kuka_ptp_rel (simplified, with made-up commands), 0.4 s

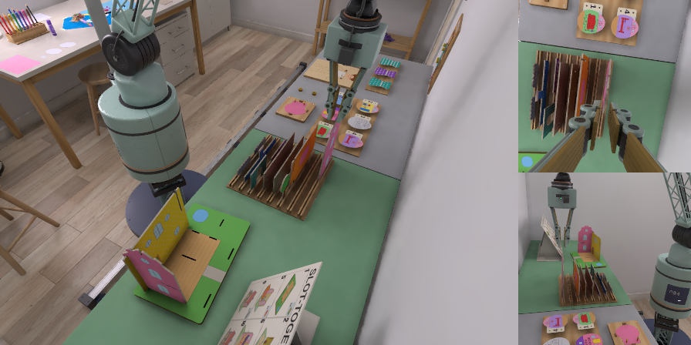R joints 56 26 103 0 51 -86, 429 -601 287, 0 0 -100, 50 -87 0, 14. Torso joints 72. Base. Camera -133 -1080 790, 37 57 -73, 85 -52 2

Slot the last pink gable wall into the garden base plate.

PTP_REL {A1 -0.02, A2 1.43, A3 1.48, A4 0.00, A5 -2.92, A6 0.01}
